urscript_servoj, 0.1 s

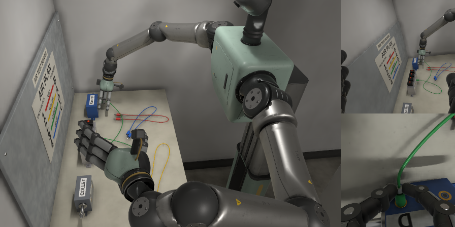R joints 74 50 -115 47 -40 20 10, 612 -539 929, 23 10 -97, 0 99 10, 3, tips 0 -10 144, 23 91 138, 0 11 146, -23 92 138. L joints 28 79 2 93 -59 62 130, 508 358 1485, 28 -96 -10, -91 -23 -34, 126, tips 0 76 145, 23 -74 147, 0 -74 147, -23 -74 147. Torso joints 939. Base. Camera 472 839 1939, -15 -76 -63, -99 15 5
servoj([1.2919, 0.8790, -2.0016, 0.8237, -0.6947, 0.3484, 0.1713]) # right
rq_move(249) # right
set_thumb([0.000, -0.010, 0.144]) # right
set_index([0.023, 0.091, 0.138]) # right
set_middle([0.000, 0.011, 0.146]) # right
set_ring([-0.023, 0.092, 0.138]) # right
servoj([0.4810, 1.3819, 0.0299, 1.6232, -1.0341, 1.0891, 2.2715]) # left
rq_move(0) # left
set_thumb([0.000, 0.076, 0.145]) # left
set_index([0.023, -0.074, 0.147]) # left
set_middle([0.000, -0.074, 0.147]) # left
set_ring([-0.023, -0.074, 0.147]) # left
set_torso([0.939])
set_base([0.000, 0.000, 0.0000])

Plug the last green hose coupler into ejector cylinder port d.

servoj([1.2921, 0.8526, -2.0028, 0.7819, -0.6895, 0.3670, 0.1686]) # right
rq_move(255) # right
set_thumb([0.000, 0.015, 0.129]) # right
set_index([0.023, 0.085, 0.142]) # right
set_middle([0.000, -0.028, 0.119]) # right
set_ring([-0.023, 0.089, 0.140]) # right
servoj([0.4952, 1.3844, 0.0092, 1.6201, -1.0264, 1.0910, 2.2736]) # left
set_base([0.000, 0.000, 0.0003])
